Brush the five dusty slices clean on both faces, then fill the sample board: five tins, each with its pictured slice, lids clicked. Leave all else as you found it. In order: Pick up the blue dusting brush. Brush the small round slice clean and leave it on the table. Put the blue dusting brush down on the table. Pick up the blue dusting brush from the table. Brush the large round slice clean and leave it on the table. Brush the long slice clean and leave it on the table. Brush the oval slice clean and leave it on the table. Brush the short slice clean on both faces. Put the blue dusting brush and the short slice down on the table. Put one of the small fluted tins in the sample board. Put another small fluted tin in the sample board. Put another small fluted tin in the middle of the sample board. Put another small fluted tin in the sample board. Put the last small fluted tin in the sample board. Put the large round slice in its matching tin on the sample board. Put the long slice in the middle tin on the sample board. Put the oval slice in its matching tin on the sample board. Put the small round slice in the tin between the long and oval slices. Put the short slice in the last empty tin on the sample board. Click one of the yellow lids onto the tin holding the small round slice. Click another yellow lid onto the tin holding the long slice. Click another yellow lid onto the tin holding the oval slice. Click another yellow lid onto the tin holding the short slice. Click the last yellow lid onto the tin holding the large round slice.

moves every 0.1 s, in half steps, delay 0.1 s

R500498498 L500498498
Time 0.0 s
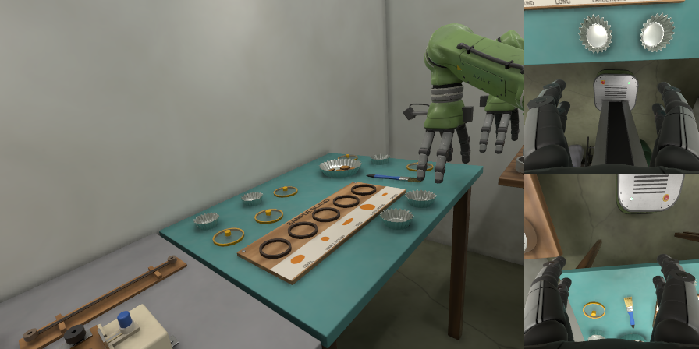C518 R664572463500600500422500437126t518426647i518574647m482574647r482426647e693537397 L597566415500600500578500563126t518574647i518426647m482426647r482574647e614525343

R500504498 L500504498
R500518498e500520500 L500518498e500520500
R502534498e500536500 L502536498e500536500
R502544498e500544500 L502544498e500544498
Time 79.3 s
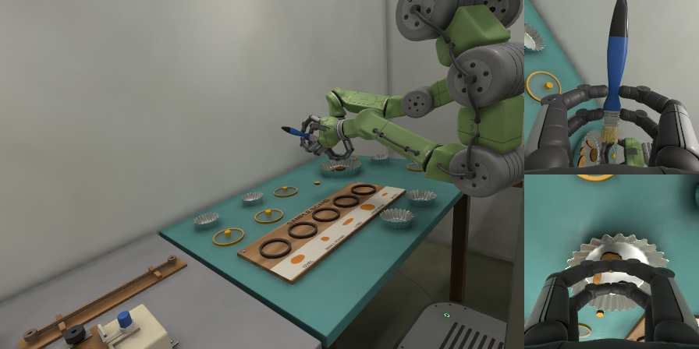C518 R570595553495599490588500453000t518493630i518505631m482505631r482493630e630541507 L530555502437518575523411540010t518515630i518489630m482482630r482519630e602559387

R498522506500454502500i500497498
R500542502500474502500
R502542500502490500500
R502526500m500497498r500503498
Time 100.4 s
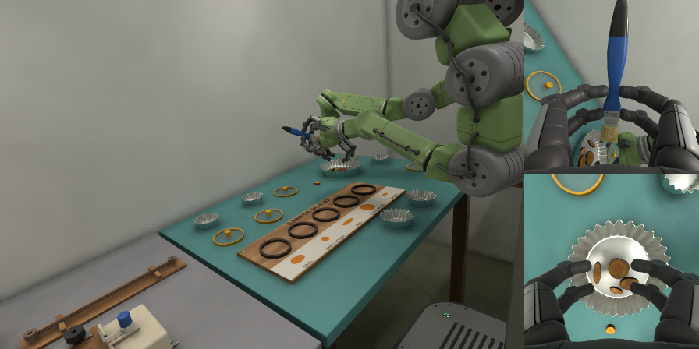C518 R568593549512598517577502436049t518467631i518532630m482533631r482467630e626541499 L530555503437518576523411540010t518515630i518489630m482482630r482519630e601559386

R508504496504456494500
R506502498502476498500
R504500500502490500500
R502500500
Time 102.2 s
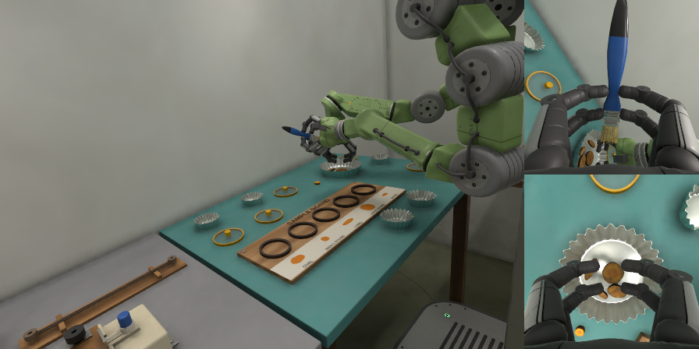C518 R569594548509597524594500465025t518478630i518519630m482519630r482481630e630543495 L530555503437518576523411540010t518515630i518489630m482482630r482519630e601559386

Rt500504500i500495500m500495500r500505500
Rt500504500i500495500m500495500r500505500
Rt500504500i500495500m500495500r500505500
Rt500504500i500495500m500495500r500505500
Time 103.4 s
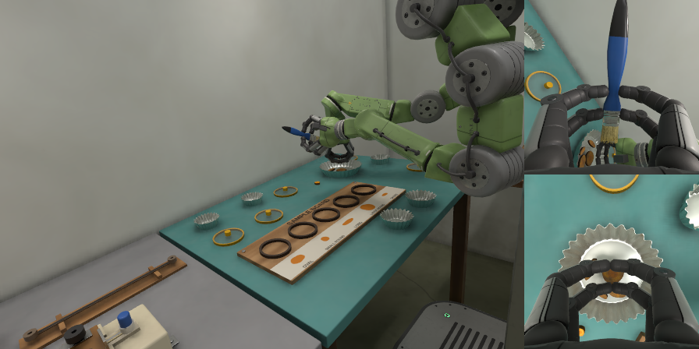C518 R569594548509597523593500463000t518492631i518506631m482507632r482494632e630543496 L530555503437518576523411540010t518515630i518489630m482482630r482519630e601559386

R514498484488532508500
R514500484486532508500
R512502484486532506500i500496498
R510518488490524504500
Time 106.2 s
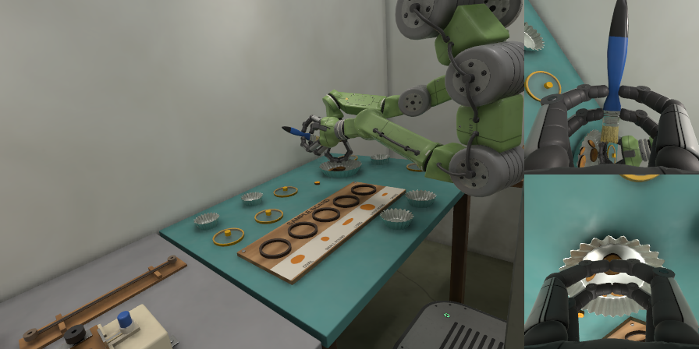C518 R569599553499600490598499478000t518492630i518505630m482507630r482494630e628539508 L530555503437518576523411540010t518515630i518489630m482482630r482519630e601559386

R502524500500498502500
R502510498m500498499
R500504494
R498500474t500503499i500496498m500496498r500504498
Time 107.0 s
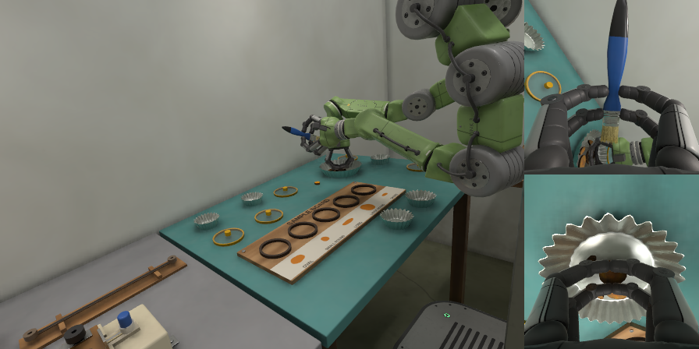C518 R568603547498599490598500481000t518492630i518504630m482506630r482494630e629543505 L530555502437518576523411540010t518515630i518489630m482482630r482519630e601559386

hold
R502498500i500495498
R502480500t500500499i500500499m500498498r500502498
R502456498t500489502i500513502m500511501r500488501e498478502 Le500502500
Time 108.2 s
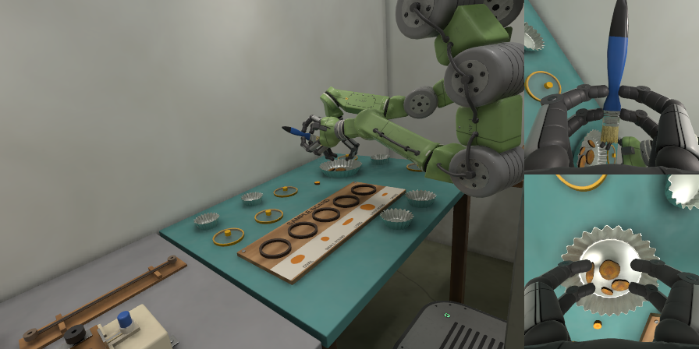C518 R571593549511599509578497438049t518467632i518532631m482531631r482468631e628540501 L530555502437518576523411540010t518515630i518489630m482482630r482519630e601559386

R508504502518536490500
R504502502510520494500
hold
hold
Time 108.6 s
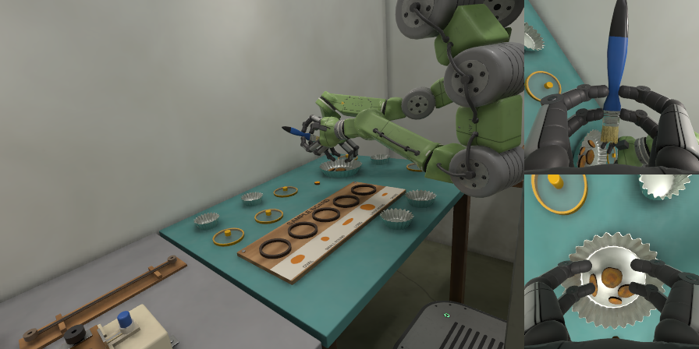C518 R572594550520597516563500422049t518468631i518532631m482532631r482468631e626540500 L530555502437518576523411540010t518515630i518489630m482482630r482519630e601559386

R502498498500500500500
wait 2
R500500500500480500500
R496500502500456500500
R494498502500440502500
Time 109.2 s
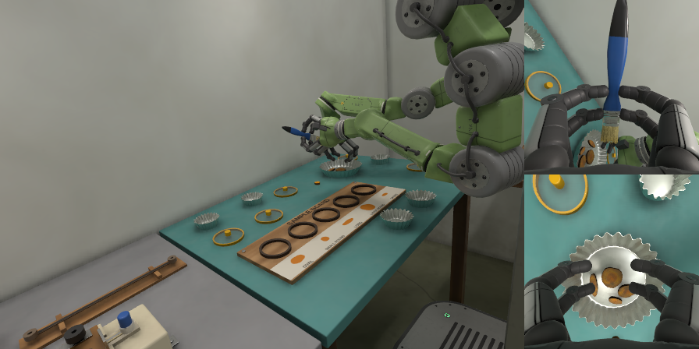C518 R572594550520597517566500425049t518468631i518532631m482532631r482468631e626540500 L530555502437518576523411540010t518515630i518489630m482482630r482519630e601559386

R494498504500436502500
R494504504500438500500
R494512504502444500500
R498528502500462500500
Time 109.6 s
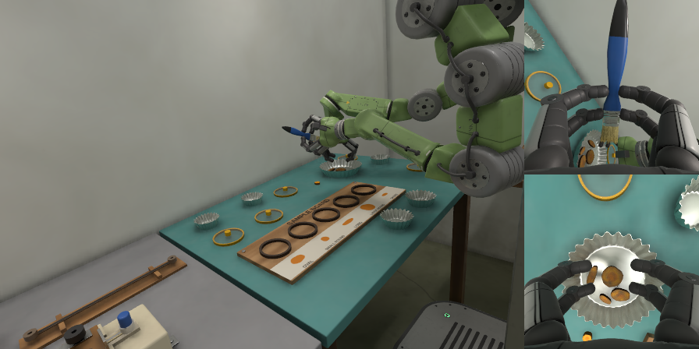C518 R570595551510597523592500461049t518468631i518532631m482532631r482468631e630542497 L530555502437518576523411540010t518515630i518489630m482482630r482519630e601559386

R500544500500484502500
R500544500
R502534498
R502518498
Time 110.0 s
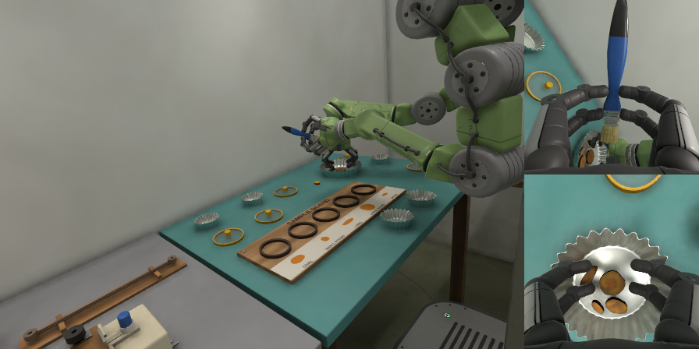C518 R569602551506597525597500477049t518468631i518532631m482532631r482468631e632546496 L530555502437518576523411540010t518515630i518489630m482482630r482519630e601559386

hold
hold
hold
Rt500504499i500496499m500496500r500504500
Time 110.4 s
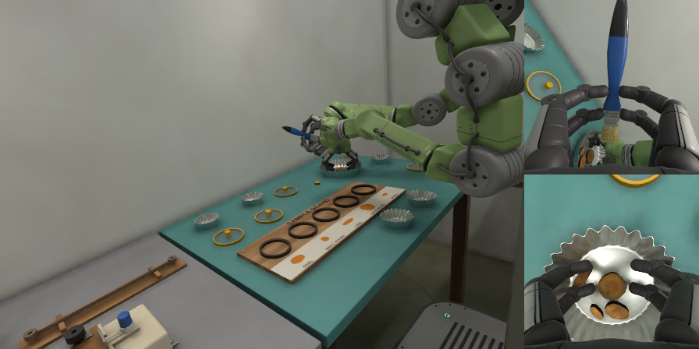C518 R569604551505597525597501477049t518468631i518532631m482532630r482469630e632546496 L531555502437518576523411540010t518515630i518489630m482482630r482519630e601559386

R502504498t500509499i500491499m500490500r500505500
R502502498t500510500i500490500
R504500498t500505500i500495500m500496501r500505500
Rt500502500i500497500m500502500r500500501
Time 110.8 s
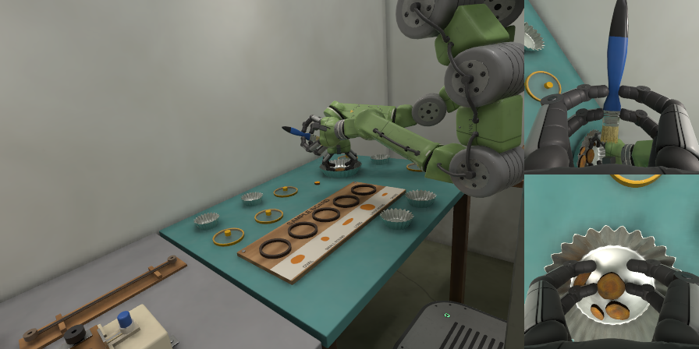C518 R569604551505597525597501477034t518475630i518525630m482526630r482472630e632546496 L530555502437518576523411540010t518515630i518489630m482482630r482519630e601559386

Rt500501500m500502500
Rt500497500m500499500r500501500
Rt500498499i500496499m500495499r500504499
Rt500501498i500493497m500491497r500508497
R502498498t500505498i500490496m500488496r500512496
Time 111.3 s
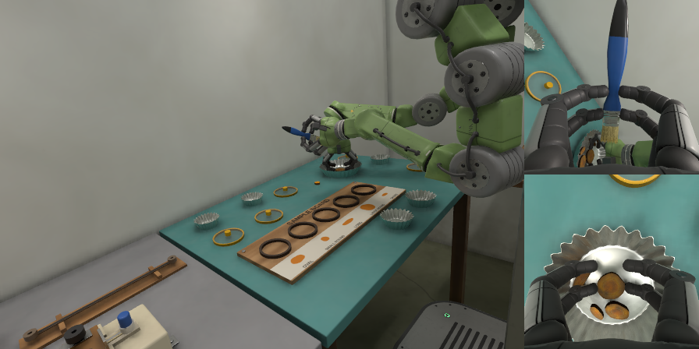C518 R569604551505597525597501477030t518475630i518521630m482526630r482472630e632546496 L530555502437518576523411540010t518515630i518489630m482482630r482519630e601559386

R502488498t500505498
R502472498i500496498
R502446498
R502428492498504500500
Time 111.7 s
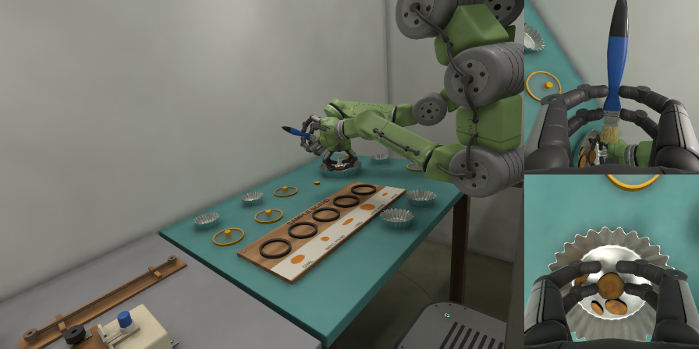C518 R570601551505597525597501477016t518481628i518513626m482524630r482474630e632546496 L530555503437518576523411540010t518515630i518489630m482482630r482519630e601559386

R506428478492514502500t500499500
R510442464488526506500t500497503i500509505m500497501r500505501
R513452456484534508500r500506501
R513456452482536508500m500496500r500507500
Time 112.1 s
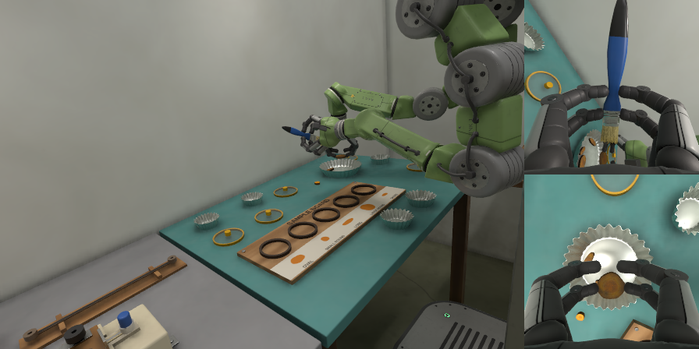C518 R571587546505598519594502465021t518479629i518517629m482525631r482473631e632542495 L530555502437518576523411540010t518515630i518489630m482482630r482519630e601559386

R513454452482536508500i500503501m500494499r500508499
R513454452482534508500r500508498 L508500502
R515456452482534508500m500492498r500508497 L534502522
R515460454484534508500r500509497e518472490 L561502543e478508504
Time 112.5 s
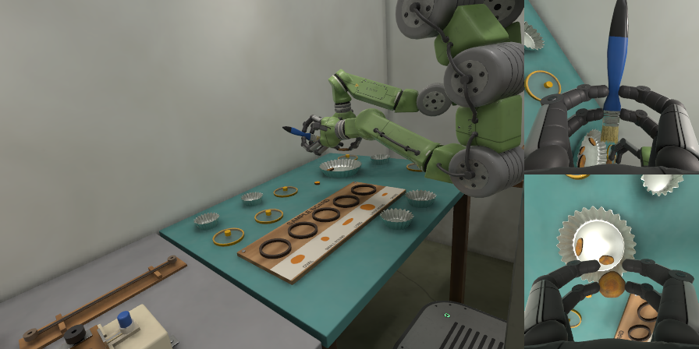C518 R573578536502600506582502443028t518478631i518521631m482526632r482475633e635538494 L531555503437518575523411540010t518515630i518489630m482482630r482519630e601559386

R508474470488522504500m500491497r500509496 L577500555502500500500e450514525
Rm500490497 L581502557
Rm500490496r500509496 L581504557
Rm500489495r500509496 L573502553500500500500
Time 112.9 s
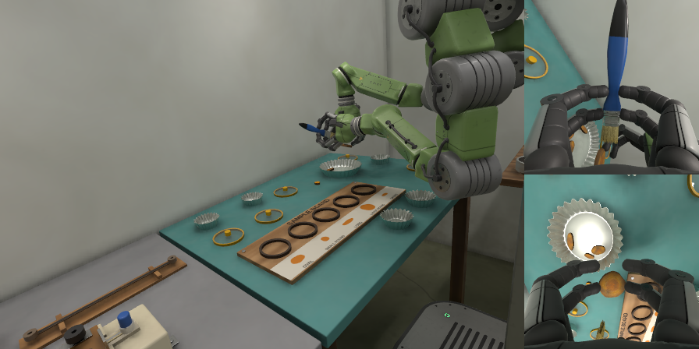C518 R574574530499600499574500433028t518478631i518522631m482526633r482476632e637535493 L547556514437517575523411540010t518515630i518489630m482482630r482519630e592561391

Rm500488495 L548500533
Rm500488494r500510495 L520498510
Rm500487494
Rm500486493
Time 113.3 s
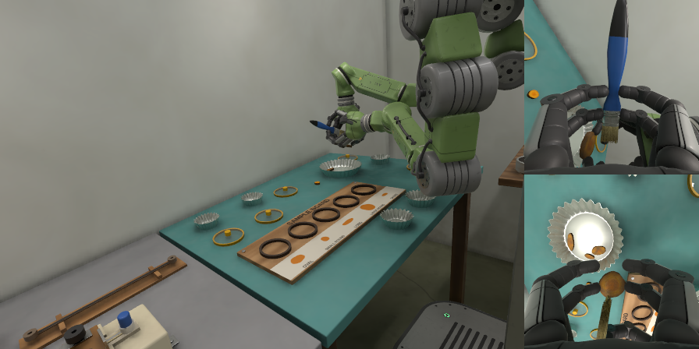C518 R574574531500600499574500433028t518478631i518522631m482526632r482476632e637535493 L555556520436517575523411540010t518515630i518489630m482482630r482519630e589563398

Rr500511495
Rm500486493
R502498500m500485492r500512494 L500500500
hold
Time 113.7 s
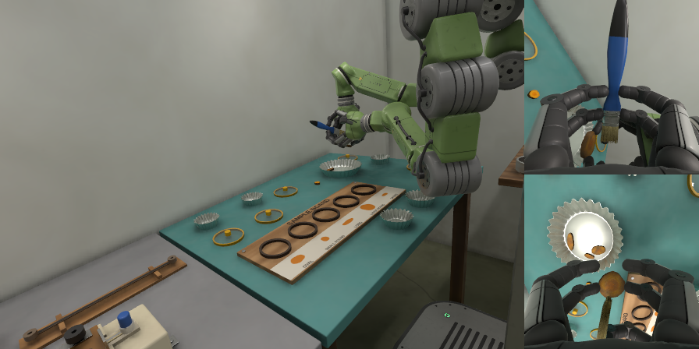C518 R574574531500600499574500433028t518478631i518522631m482525632r482475631e637535493 L555556520437517575523411540010t518515630i518489630m482482630r482519630e589563398

Rm500484492r500513494 L500498498
Rm500484492r500514494
hold
Rm500483491r500515493
Rr500516493
hold
Rm500482490r500517492
hold
Rm500481490r500518492
L498504496506502504500
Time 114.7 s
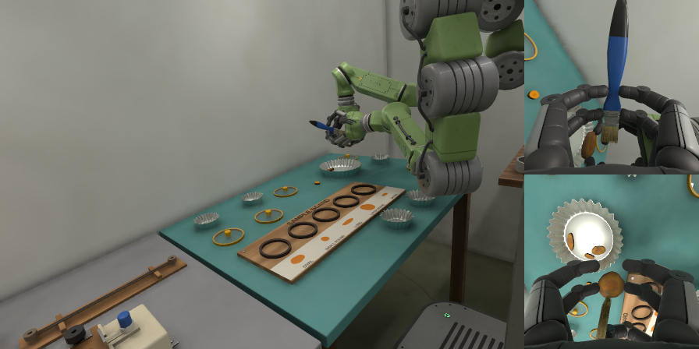C518 R574574531500600499574500433028t518478631i518522631m482525631r482475631e637535493 L555556520437517575523411540010t518515630i518489630m482482630r482519630e589563398

Rm500480489r500519491 L490512490516508510500
L494520488518510512500
Rr500520491 L510520498
Rm500479489r500520491 L522514510
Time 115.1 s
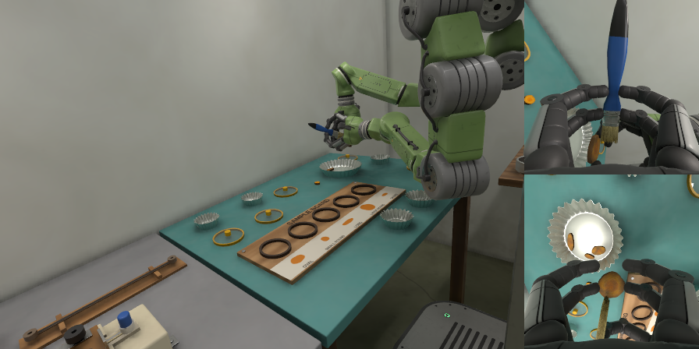C518 R574574531500600499574500433028t518478631i518522631m482525631r482475631e637535493 L553558519439508579529410531010t518515630i518489630m482482630r482519630e590563393

Rm500479488r500521490 L526510518
L518508512
Rm500478488r500522489 L498500496
Rm500478487 L482494484
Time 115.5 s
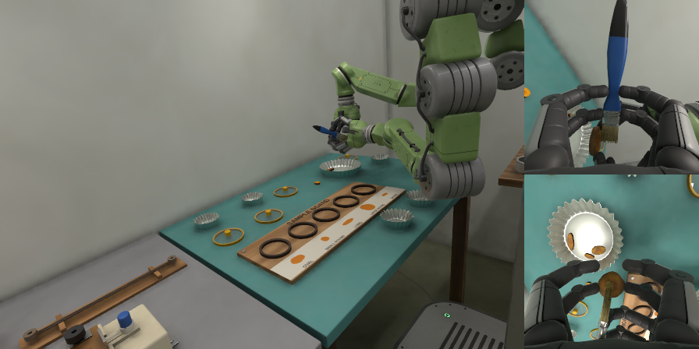C518 R574574531500600499574500433028t518478631i518522631m482525631r482475631e637535493 L557561522440506580530410530010t518515630i518489630m482482630r482519630e589563395

Rm500477487 L476490480
Rr500523488 L486492486
L504500500
Rm500476486r500524488 L520506512
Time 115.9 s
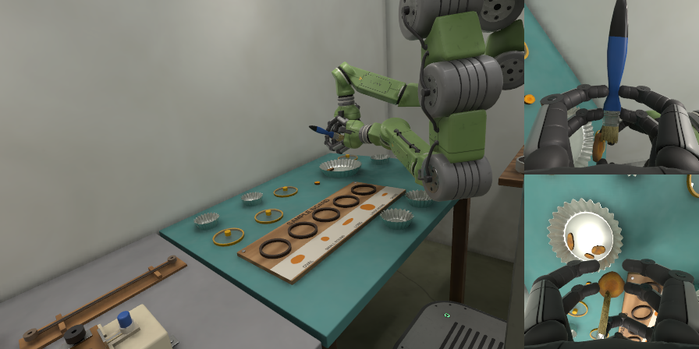C518 R574574530500600499574500433028t518478631i518522631m482525631r482475631e637535493 L554559519440506580530409530010t518515630i518489630m482482630r482519630e590563392

L528508518
Rr500525487
Rm500475485 L498496496
Rr500526486 L482492484
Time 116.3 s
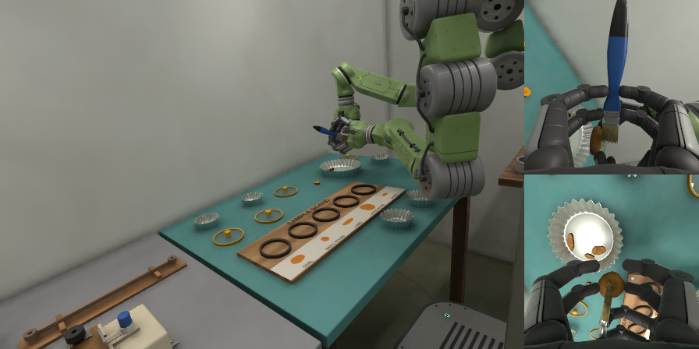C518 R574574531500600499574500433028t518478631i518522631m482525631r482475631e637535493 L558561522440506580530410530010t518515630i518489630m482482630r482519630e589563395

Rm500474485 L476490480
Rm500474484 L484492486
Rr500527485 L504500500
Rm500473484 L522506514
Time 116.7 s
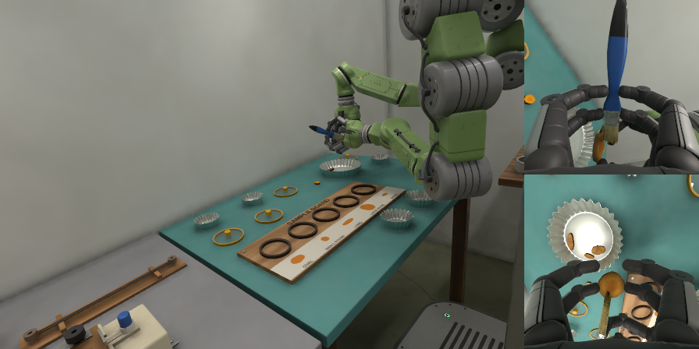C518 R574574530500600499574500433028t518478631i518522631m482525631r482475631e637535493 L554559519440506580530410530010t518515630i518489630m482482630r482519630e590563392

L528508518
Rm500473483r500528484 L518504512
Rm500472483 L498496496
Rr500529484 L482492484
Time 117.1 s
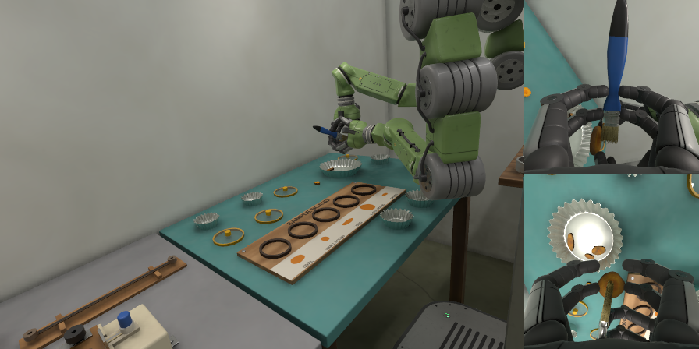C518 R574574531500600499574500433028t518478631i518522631m482525631r482475631e637535493 L557561522440506580530410530010t518515630i518489630m482482630r482519630e589563395

Rm500472482r500529483 L476490480
Rm500471482 L484494486
L504502500
Rm500471481 L522506512
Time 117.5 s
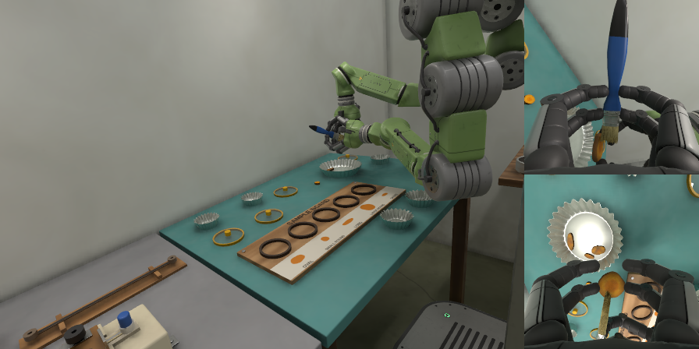C518 R574574530500600499574500433028t518478631i518522631m482525631r482475631e637535493 L554559519440506580530410530010t518515630i518489630m482482630r482519630e590563392

Rr500530482 L528506518
L518504512
L498496498
L482494484
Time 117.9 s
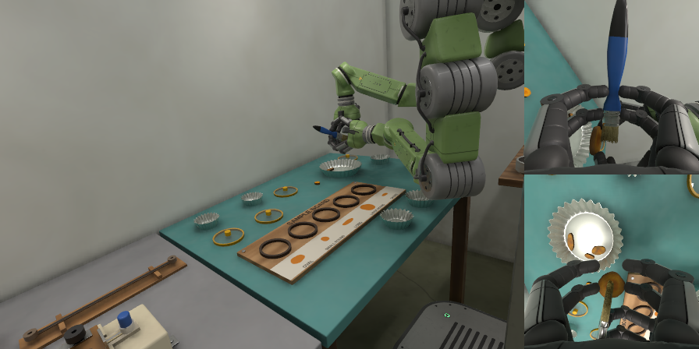C518 R574574531500600499574500433028t518478631i518522631m482525631r482475631e637535493 L557561522440506580530410530010t518515630i518489630m482482630r482519630e589563395

L476490478
L482486486496498498500
Rr500530481 L496480502486492492500
L510480512482490488500
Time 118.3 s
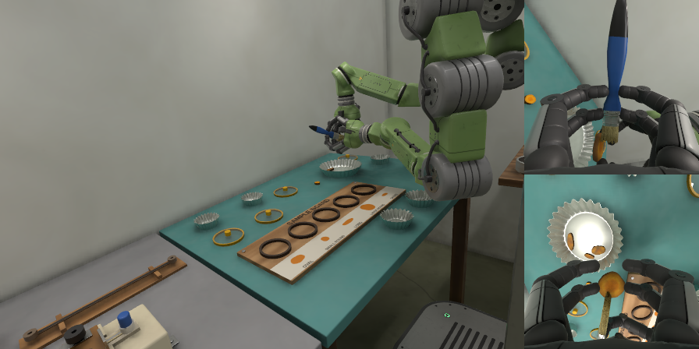C518 R574574530500600499574500433028t518478631i518522631m482525631r482475631e637535493 L553559519439508579530410531010t518515630i518489630m482482630r482519630e590563392

L512488510488494492500
hold
hold
hold
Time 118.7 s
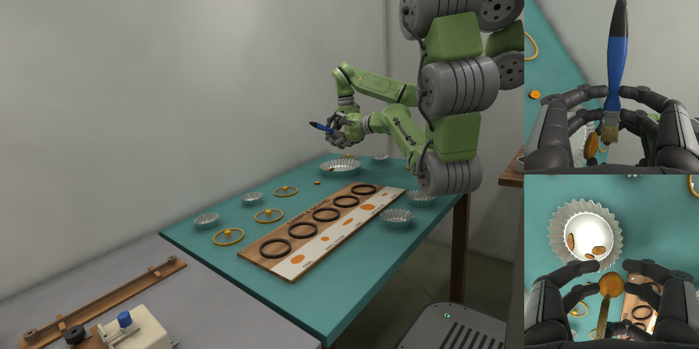C518 R574574531500600499574500433028t518478631i518522631m482525631r482475631e637535493 L555557521437518575523411540010t518515630i518489630m482482630r482519630e589563398

hold
hold
L502498498
hold
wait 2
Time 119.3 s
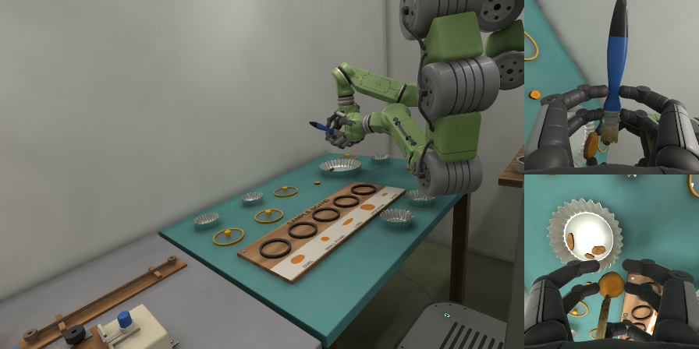C518 R574574531500600499574500433028t518478631i518522631m482525631r482475631e637535493 L555557520437517575523411540010t518515630i518489630m482482630r482519630e589563398

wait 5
L476484480
L450472461
L445482453
R506502500502502500500 L455502457
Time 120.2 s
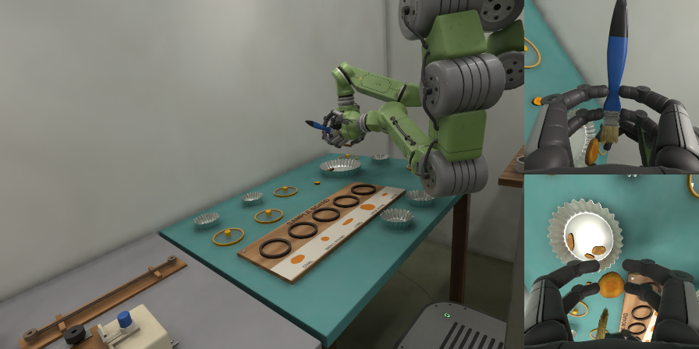C518 R574574531500600499574500433028t518478631i518522631m482525631r482475631e637535493 L549554517437518575523411540010t518515630i518489630m482482630r482519630e590562394

R528518518506514494500e512500498 L472508474e512496482
R552536539508526488500e518504498
R563544549510534484500
R565544549512534484500 L502498500
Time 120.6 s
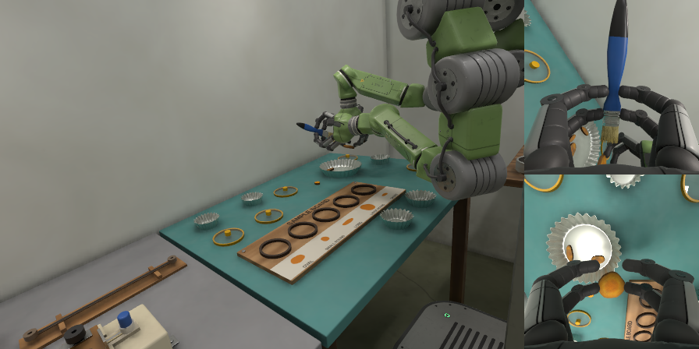C518 R580578535504600502567499426028t518478631i518522631m482525631r482475631e640535493 L543555511437517576523411540010t518515630i518489630m482482630r482519630e593561389

R565544549512534482500
R563546547512532482500
R555548543512530484500
R546554535510526488500
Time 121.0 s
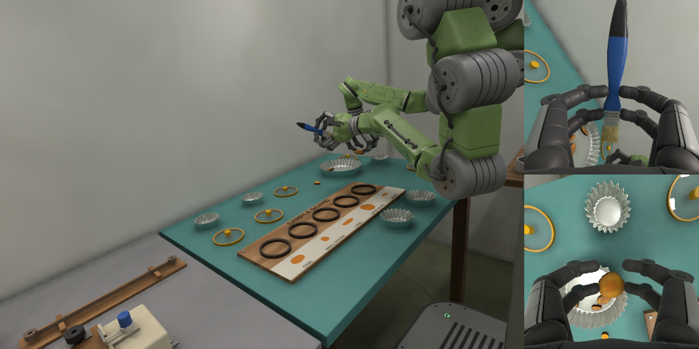C518 R593587545517598507547498412028t518478631i518522631m482525631r482475631e642539494 L543555511437517575523411540010t518515630i518489630m482482630r482519630e593561389

R528562522506514492500
R512566508
R504552500502500500500
R502534496
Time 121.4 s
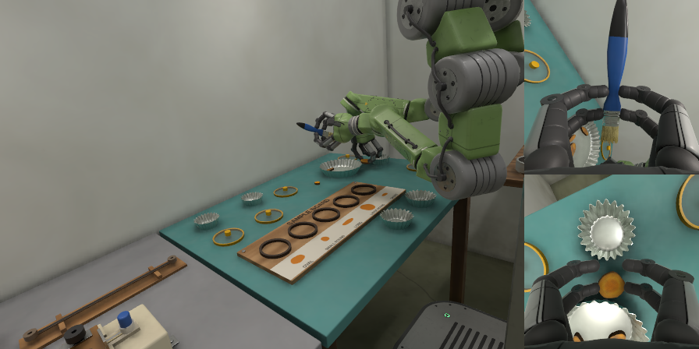C518 R600600551525596509536499407028t518478631i518522631m482525631r482475631e643545495 L543555511437517575523411540010t518515630i518489630m482482630r482519630e593561389

R500516496
L502500498
R500506498
hold
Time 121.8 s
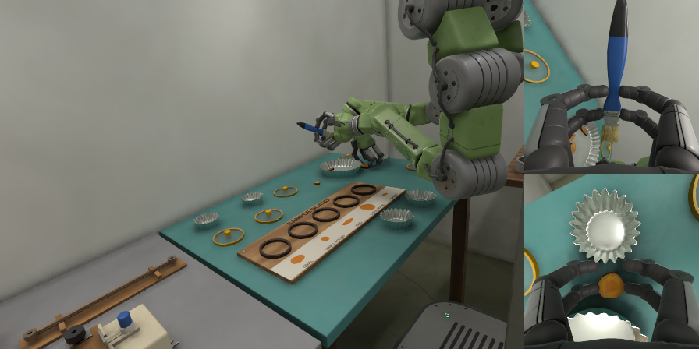C518 R600604551524597510536501407028t518478631i518522631m482525630r482474631e643547495 L543554511437517575523411540010t518515630i518489630m482482630r482519630e593561389

hold
Rm500470483
hold
L498500500
Rm500471484
hold
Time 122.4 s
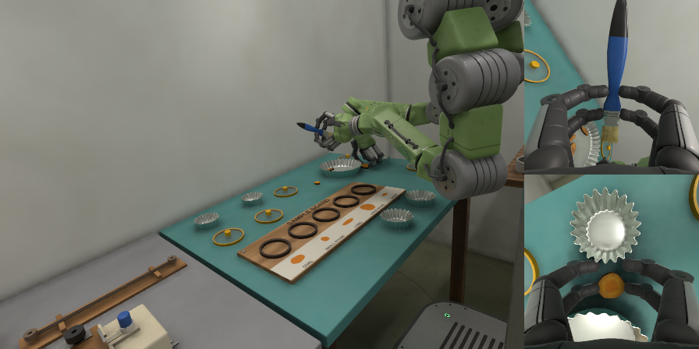C518 R600604551524597510536500407028t518478631i518522631m482525630r482475631e643547495 L543555511437517575523411540010t518515630i518489630m482482630r482519630e593561389

hold
Rt500493500i500507500m500477487r500524484
Rt500490500i500511499m500480488r500520485
Ri500509500m500482489r500519486
Rm500483490r500518487
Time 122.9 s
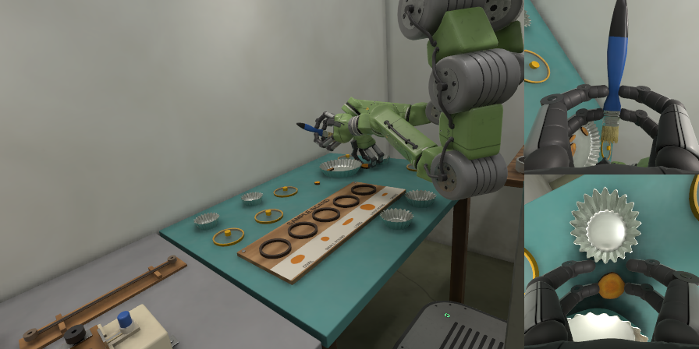C518 R600604551524597510536500407042t518470631i518529631m482525629r482474630e643547495 L543555511437517575523411540010t518515630i518489630m482482630r482519630e593561389

Ri500502500m500484491r500517489
Rm500485492r500516490
R500486496m500485494r500515492 L500498500494496496500
R500454496m500486494r500514493 L502498502486488490500
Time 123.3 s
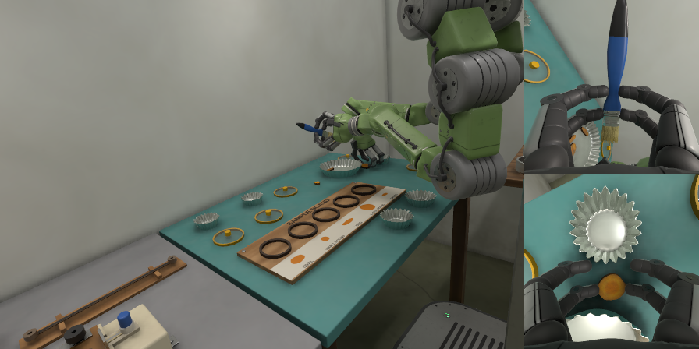C518 R600604551524597509536500407048t518468631i518532631m482526628r482475627e643547494 L543555511436518575523411540010t518515630i518489630m482482630r482519630e593561389

R500436498498500504500m500487495r500512494 L504496502484488488500
R502442500496500510500m500488495r500511495 L504498500490494494500
R504468500494500518500m500489496r500510496 L504498498496498498500
R502496500490500524500m500490496r500508497
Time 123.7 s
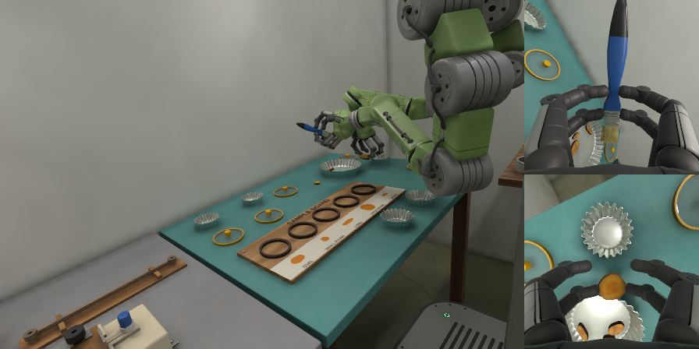C518 R600594551519598508536501407048t518468631i518532631m482526629r482475627e644543494 L543555511433528569515414549010t518515630i518489630m482482630r482519630e592561395

R502512498490500522500m500491497r500507498
R502512498494500514500m500492497r500506499
R502506498498500508500m500493498r500504500
Rm500495498r500503500
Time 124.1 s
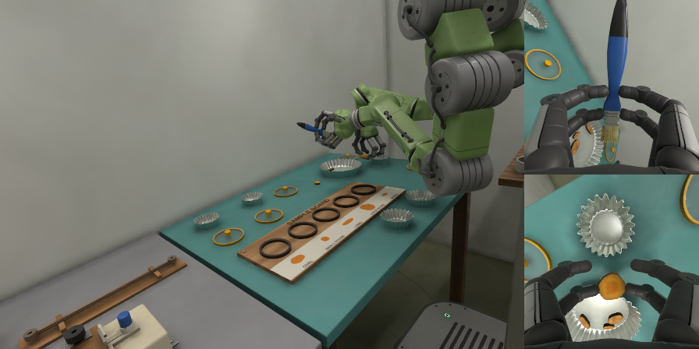C518 R599595550506600502536500407048t518468631i518532631m482526629r482475628e648546494 L543555511433528569514414549010t518515630i518489630m482482630r482519630e592561395

Rm500496499r500502501
R500498498m500498500r500501501
Rm500499500r500500501
Rm500501500r500499500
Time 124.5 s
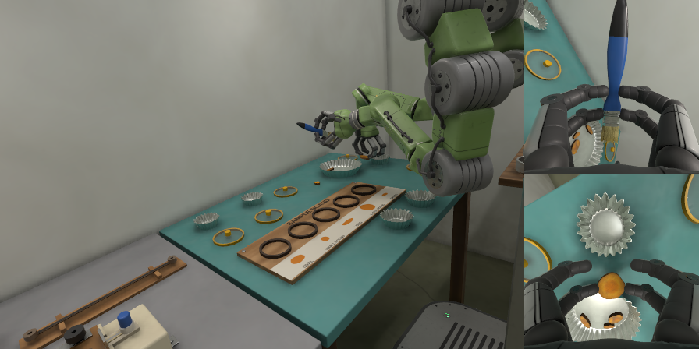C518 R600595550505600502536500407048t518468631i518532631m482525629r482474630e648546493 L543555511433528569514414549010t518515630i518489630m482482630r482519630e592561395

Rm500502500r500499500
R500500498m500503501r500498501
Rm500505501r500496501 L502498498
Rm500505501r500496501
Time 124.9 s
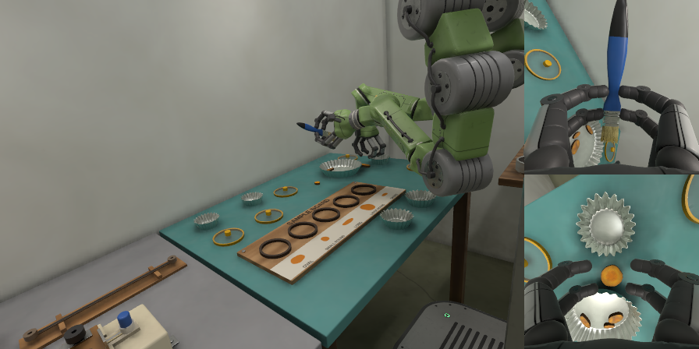C518 R599595550505600502536500407048t518468631i518532631m482527629r482472630e648546494 L543555511433528569514414549010t518515630i518489630m482482630r482519630e592561395

Rm500504501
Rr500498500
R500504498
R494530498500504500500
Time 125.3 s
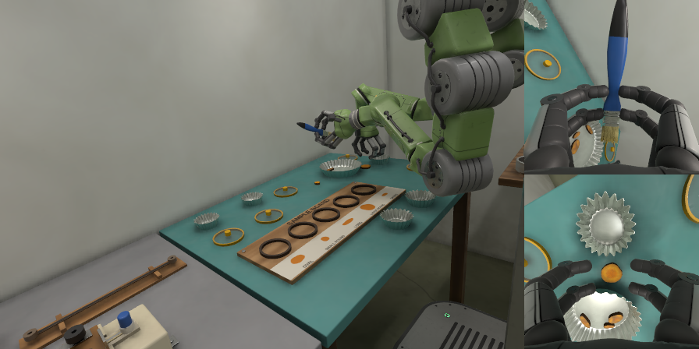C518 R599595550505600502536500407048t518468631i518532631m482532631r482469631e648546494 L543555511433528569514414549010t518515630i518489630m482482630r482519630e592561395

R490556498500506498500
R492554498
R498536498
R502516498
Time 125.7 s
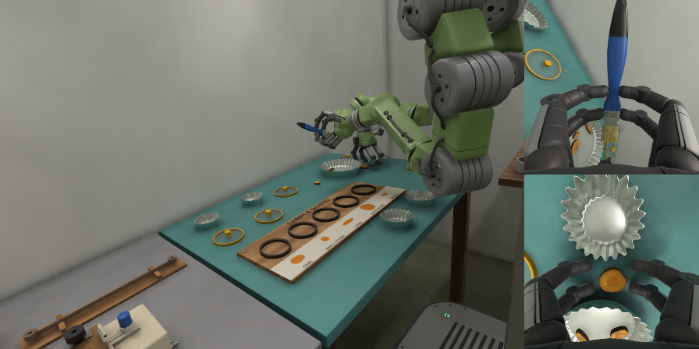C518 R598605550507600502534499406048t518468631i518532631m482532631r482468631e647549494 L543555511433528569514414549010t518515630i518489630m482482630r482519630e592561395

R502504498
hold
hold
R502502498t500503500i500497500m500498500r500503500
Rt500508500i500495500m500495500r500508500
